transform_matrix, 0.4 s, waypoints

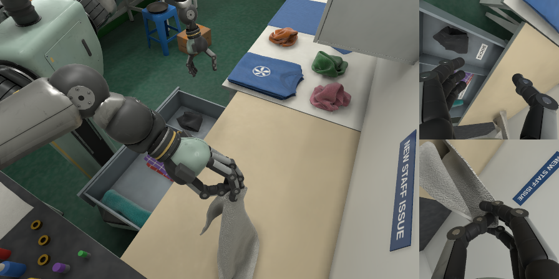R 669 -362 1168, 74 -11 -66, 61 52 60, 0, tips 0 0 141, 23 -6 141, 0 18 149, -23 -2 142. L 482 294 952, 25 -20 -95, 97 5 25, 80, tips 0 49 145, 23 -48 147, 0 -48 147, -23 -48 147. Base. Camera 678 -547 1592, -13 57 -81, 99 17 -4
right matrix: -0.277 0.608 0.744 0.669 0.844 0.524 -0.114 -0.362 -0.459 0.597 -0.658 1.168; gripper: 0.000; thumb: 0.000 0.000 0.141; index: 0.023 -0.006 0.141; middle: 0.000 0.018 0.149; ring: -0.023 -0.002 0.142
left matrix: -0.001 0.967 0.255 0.482 0.979 0.052 -0.195 0.294 -0.202 0.249 -0.947 0.952; gripper: 0.080; thumb: 0.000 0.049 0.145; index: 0.023 -0.048 0.147; middle: 0.000 -0.048 0.147; ring: -0.023 -0.048 0.147
base: 0.000 0.000 0.000

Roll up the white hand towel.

right matrix: -0.396 0.509 0.764 0.663 0.711 0.697 -0.096 -0.342 -0.582 0.505 -0.638 1.196; thumb: 0.000 0.014 0.132; middle: 0.000 -0.005 0.141; ring: -0.023 -0.004 0.141
left matrix: -0.001 0.967 0.255 0.483 0.979 0.052 -0.197 0.294 -0.204 0.249 -0.947 0.952; thumb: 0.000 0.050 0.145
